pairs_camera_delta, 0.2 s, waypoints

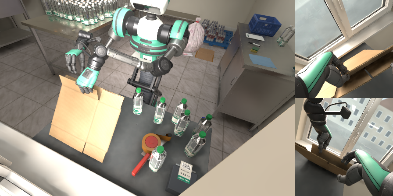R -382 -152 769, -2 97 26, -29 24 -93, 42, tips 15 18 125, 24 75 126, 6 75 125, -10 40 66, -21 39 59. L -304 -36 697, -20 57 79, 47 -66 59, 0, tips 16 -26 123, 21 -38 121, 5 -38 120, -10 -43 56, -22 -42 51. Base. Camera 792, 8 -69 -72

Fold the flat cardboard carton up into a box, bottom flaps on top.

R: position x=+33 y=-2 z=-23 rotation rx=-0.5 ry=+3.7 rz=+3.2 grip=-1 thumb thumb_x=+0 thumb_y=+0 thumb_z=+0 index index_x=+0 index_y=+0 index_z=+0 middle middle_x=+0 middle_y=+0 middle_z=+0 ring ring_x=+0 ring_y=+0 ring_z=+0 little little_x=+0 little_y=+0 little_z=+0 | L: position x=-1 y=-6 z=-16 rotation rx=+1.0 ry=+0.4 rz=+0.0 thumb thumb_x=+2 thumb_y=-31 thumb_z=-12 index index_x=-4 index_y=+7 index_z=-4 middle middle_x=-2 middle_y=+10 middle_z=-8 ring ring_x=+0 ring_y=+0 ring_z=+0 little little_x=+1 little_y=+1 little_z=+1 | base forward=+0 left=+0 turn_left=+0.0
